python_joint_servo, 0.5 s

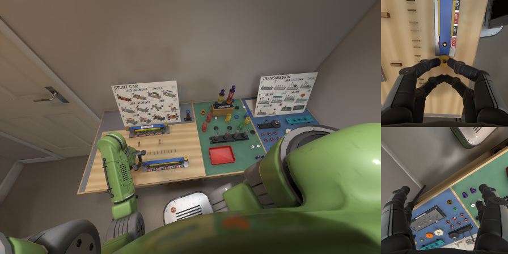R joints 85 -25 75 68 107 163 -25, 108 -566 178, 0 0 -100, 68 73 0, 126, tips 18 -74 147, 18 74 147, -18 74 147, -18 -74 147. L joints 2 -27 47 94 118 152 106, 390 201 104, 2 -2 -100, -99 16 -2, 11, tips 19 12 144, 18 -15 145, -18 -5 145, -18 5 145. Torso joints 786. Base. Camera 93 -22 800, 53 -16 -84, -29 -96 0
right.servo_j([1.488, -0.431, 1.302, 1.186, 1.865, 2.841, -0.442])
right.gripper.move(0.126)
right.move_thumb(0.018, -0.074, 0.147)
right.move_index(0.018, 0.074, 0.147)
right.move_middle(-0.018, 0.074, 0.147)
right.move_ring(-0.018, -0.074, 0.147)
left.servo_j([0.032, -0.464, 0.825, 1.648, 2.056, 2.653, 1.847])
left.gripper.move(0.011)
left.move_thumb(0.019, 0.012, 0.144)
left.move_index(0.018, -0.015, 0.145)
left.move_middle(-0.018, -0.005, 0.145)
left.move_ring(-0.018, 0.005, 0.145)
torso.move(0.786)
base.move(0.000, 0.000, 0.000)

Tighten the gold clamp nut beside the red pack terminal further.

right.servo_j([1.482, -0.435, 1.312, 1.181, 1.859, 2.846, -0.442])
left.servo_j([-0.002, -0.468, 0.863, 1.551, 2.128, 2.536, 1.330])
left.gripper.move(0.000)
left.move_thumb(0.018, -0.009, 0.134)
left.move_index(0.018, 0.021, 0.126)
left.move_middle(-0.018, 0.027, 0.124)
left.move_ring(-0.018, -0.026, 0.124)
torso.move(0.785)
